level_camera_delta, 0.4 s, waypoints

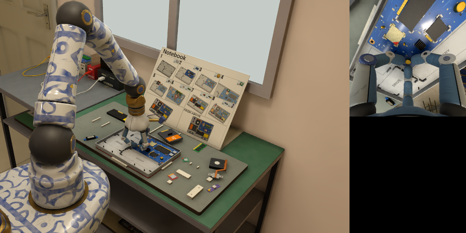R -83 779 1101, 7 100 1, -47 4 -88, 15, tips 0 -15 132, 14 8 132, -13 8 132. Base. Camera 812, 3 50 86, 100 -7 0

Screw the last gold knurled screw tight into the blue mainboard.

R500500500498478500502t500499501i500500500m499500501 B500500500
